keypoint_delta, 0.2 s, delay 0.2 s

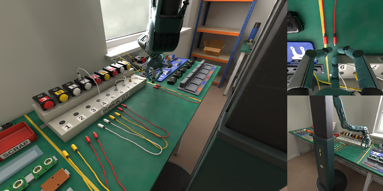R 65 387 716, -5 100 2, -90 -3 -43, 19, tips 0 -18 153, 15 9 153, -15 9 152. Base. Camera 442, 1 58 82, 100 -2 0

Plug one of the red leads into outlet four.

R499504499506500503497501500t500500500i500500500m500500501 B500500500
